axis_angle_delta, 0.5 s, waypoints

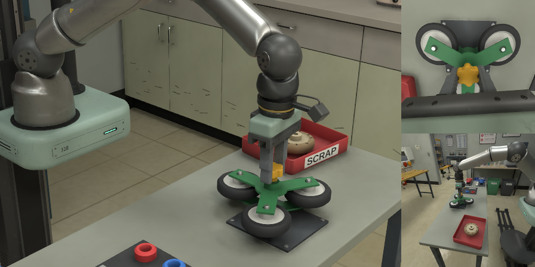R 675 62 104, 0 0 -100, 10 -99 0, 36. Camera 1283 -805 662, -61 67 -42, 74 67 0

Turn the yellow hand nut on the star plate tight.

position: -0.1 0.0 0.0; rotation: 0.00 0.00 1.00 4.0; gripper: 5.0
